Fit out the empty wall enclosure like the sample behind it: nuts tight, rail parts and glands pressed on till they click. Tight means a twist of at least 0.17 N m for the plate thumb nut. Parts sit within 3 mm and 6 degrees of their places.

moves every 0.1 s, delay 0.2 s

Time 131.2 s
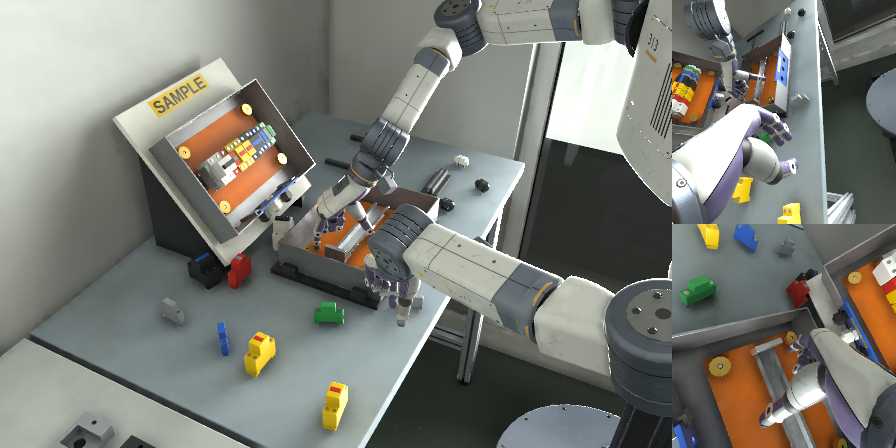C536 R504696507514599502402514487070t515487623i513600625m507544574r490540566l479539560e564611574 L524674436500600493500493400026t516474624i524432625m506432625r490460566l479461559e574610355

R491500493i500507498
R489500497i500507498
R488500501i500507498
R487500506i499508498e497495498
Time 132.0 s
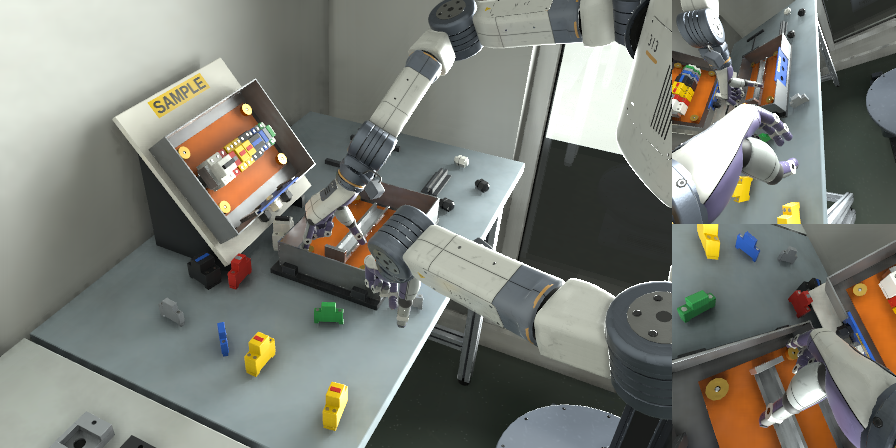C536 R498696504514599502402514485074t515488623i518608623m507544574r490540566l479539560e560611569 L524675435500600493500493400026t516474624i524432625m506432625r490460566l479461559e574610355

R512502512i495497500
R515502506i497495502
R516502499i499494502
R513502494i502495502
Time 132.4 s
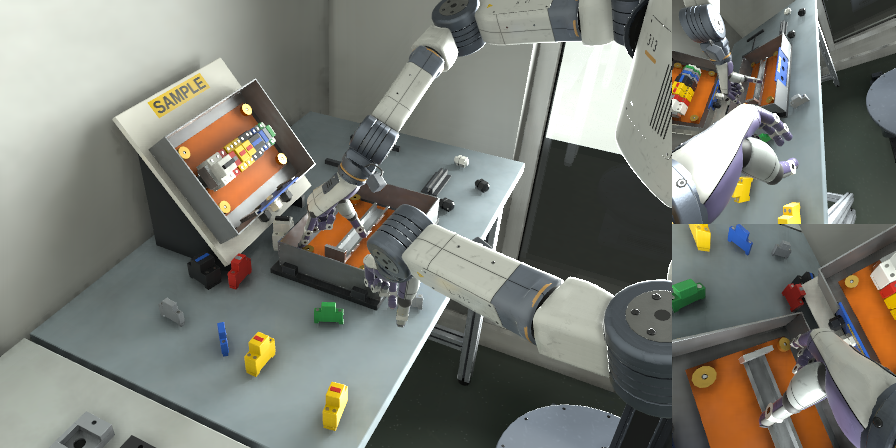C536 R500696510513599502402513486075t515487623i512611621m507544574r490540566l479539560e563611573 L524674436500600493500493400026t516474624i524432625m506432625r490460566l479461559e574610355

R508501495i503494502
R504500496i504496502
Ri504498501
Ri505500501
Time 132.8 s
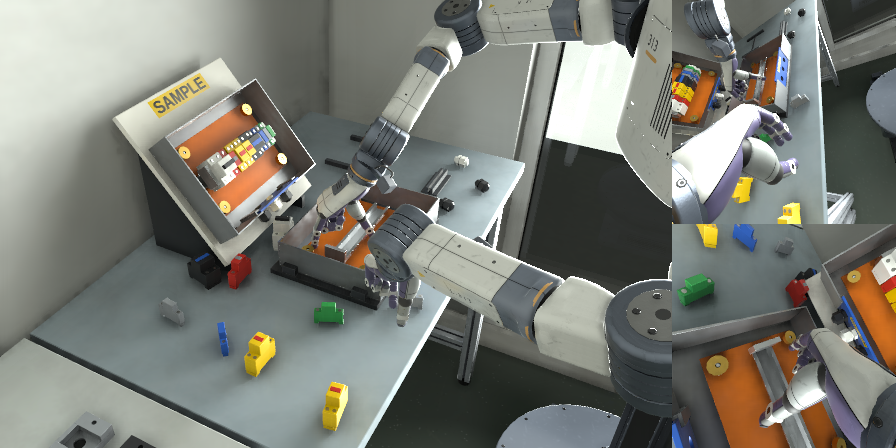C536 R504696509513599502402514487071t515487623i511604623m507544574r490540566l479539560e564611575 L524674436500600493500493400026t516474624i524432625m506432625r490460566l479461559e574610355

Ri505501500
R501500497i505500500
R502501493i504500500
R501501490i501499501
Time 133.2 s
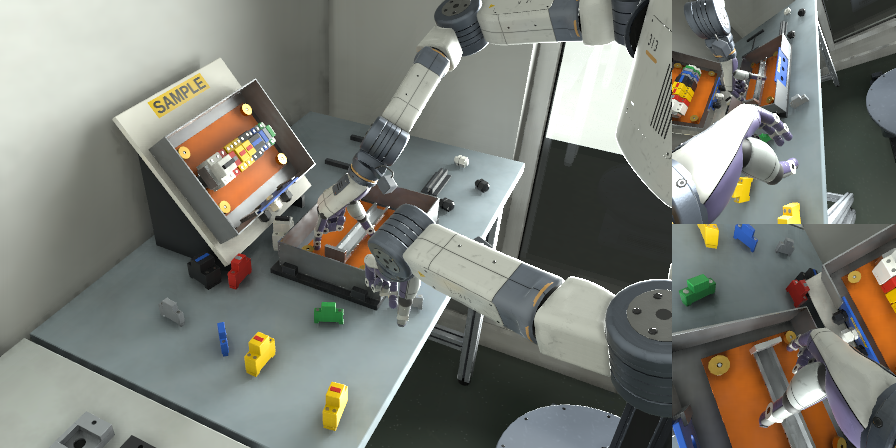C536 R504696508514599502402514486070t515488623i516602624m507544574r490540566l479539560e564611574 L524674436500600493500493400026t516474624i524432625m506432625r490460566l479461559e574610355

R498500489i498503500
R494500490i498503499
R491500493i498504498
R488500497i498504498
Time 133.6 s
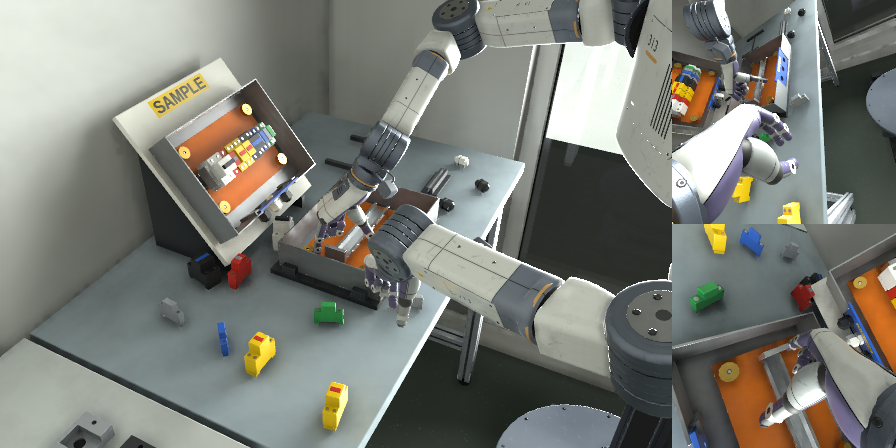C536 R504696504514599502402514486071t515488623i517603625m507544574r490540566l479539560e563612572 L524674436500600493500493400026t516474624i524432625m506432625r490460566l479461559e574610355

R487499503i498506498
R488500508i498507498e498495499
R491500512i497507497
R496500515
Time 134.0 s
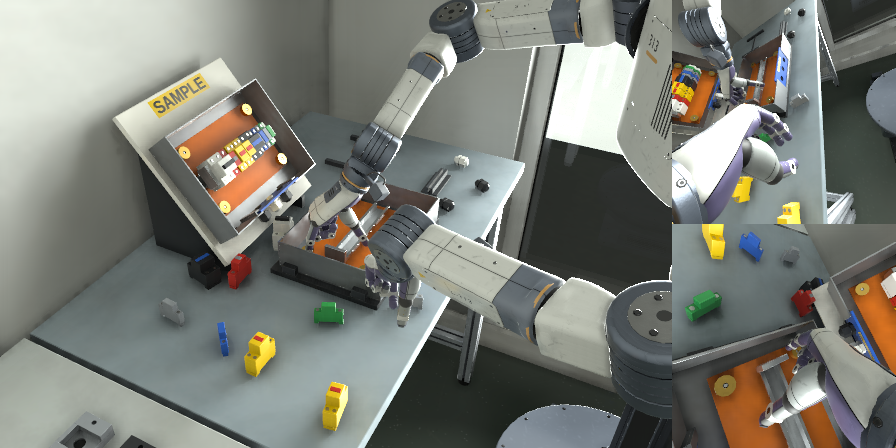C536 R499696503514599502402514485071t515488623i517603624m507544574r490540566l479539560e561612569 L524674435500600493500493400026t516474624i524432625m506432625r490460566l479461559e574610355

R502501515i496500499
R508501514i496498500
R513501510i496496501
R515502505i498495502
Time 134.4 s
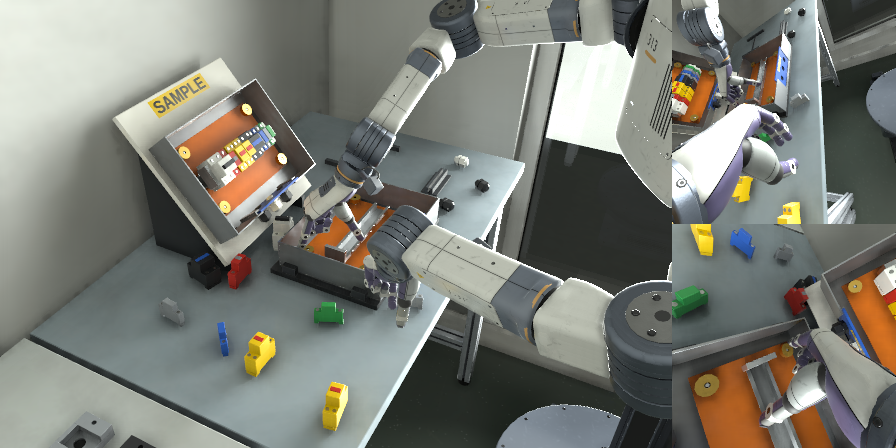C536 R498696508513599502402513485075t515487623i515611621m507544574r490540566l479539560e561611571 L524675435500600493500493400026t516474624i524432625m506432625r490460566l479461559e574610355

R515502498i501495502
R513502493i503496502
R508501489
R504500485i505497501
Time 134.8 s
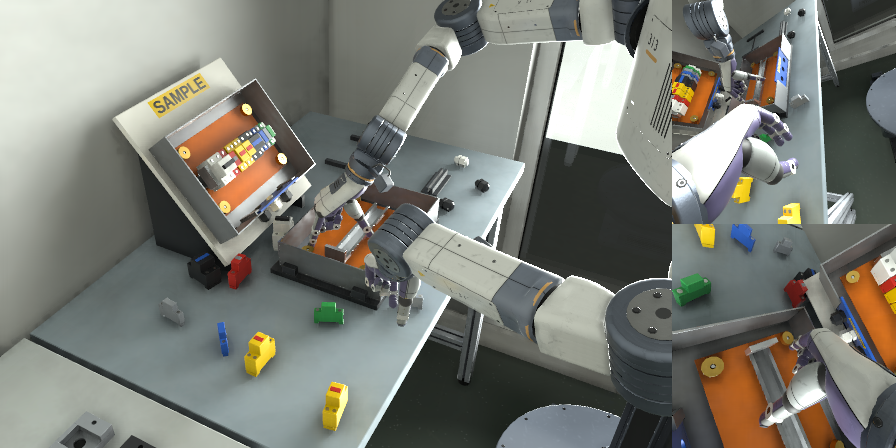C536 R503696510513599502402513487073t515487623i511606623m507544574r490540566l479539560e564611574 L524674436500600493500493400026t516474624i524432625m506432625r490460566l479461559e574610355

R500501484
R494501487i505502500
R490501493i502504499
R488500498i501505499
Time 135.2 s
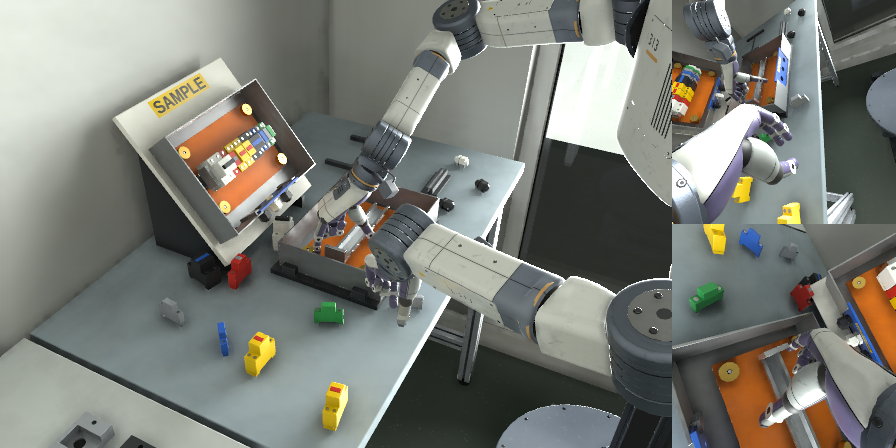C536 R503696504514599502402514486070t515487623i515601625m507544574r490540566l479539560e562612571 L524674435500600493500493400026t516474624i524432625m506432625r490460566l479461559e574610355

R489500503i499504499
R489499508i498504498e498496499
R492500511e500495503
R496500514e502495506
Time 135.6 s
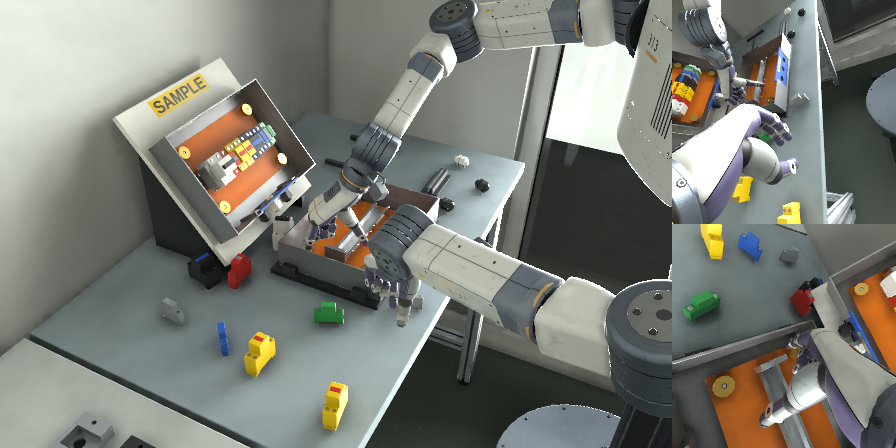C536 R499696504514599502402514485072t515488623i518606624m507544574r490540566l479539560e561612569 L524674435500600493500493400026t516474624i524432625m506432625r490460566l479461559e574610355

R502501516
R507501516i494500499
R512502513i493497500
R515503507i494493502
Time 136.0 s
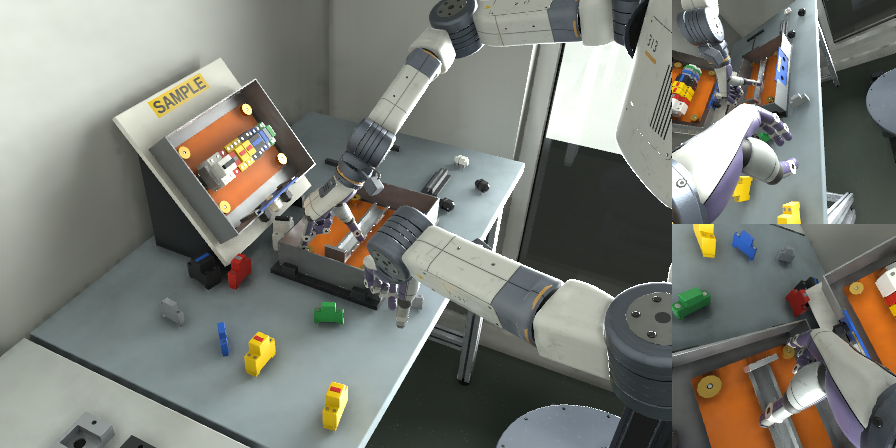C536 R498696507513599502402513485075t515488623i520611622m507544574r490540566l479539560e561611571 L524675435500600493500493400026t516474624i524432625m506432625r490460566l479461559e574610354

R515503499i498493502
R513502492i501495502
R508501489i503501500
R503500488i503505499
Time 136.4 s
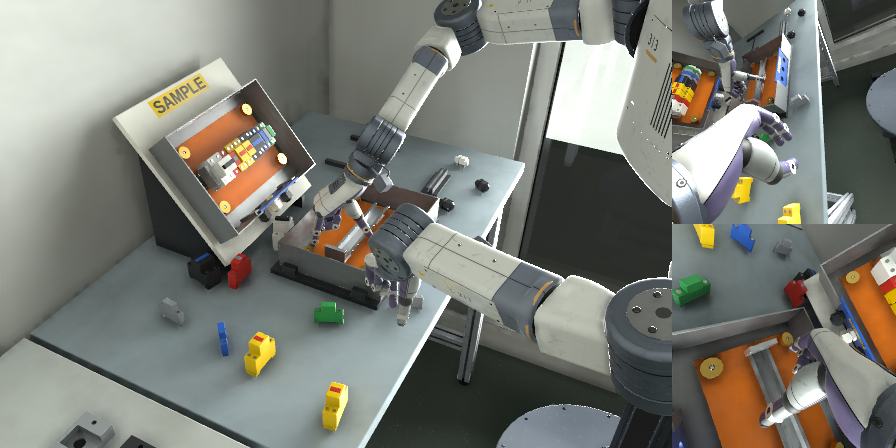C536 R503696509513599502402514486070t515487623i512601625m507544574r490540566l479539560e564611574 L524674436500600493500493400026t516474624i524432625m506432625r490460566l479461559e574610355

R498500489
R494500490
R490500493i502507498
R488500496i502509497
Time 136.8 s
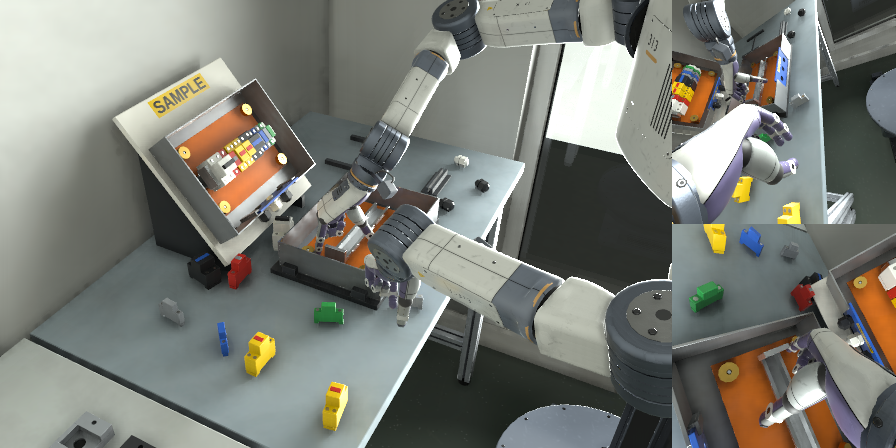C536 R504696504514599502402514486069t515488623i514600625m507544574r490540566l479539560e563612572 L524674436500600493500493400026t516474624i524432625m506432625r490460566l479461559e574610355

R491500499i501510497
Ri499508497
hold
hold
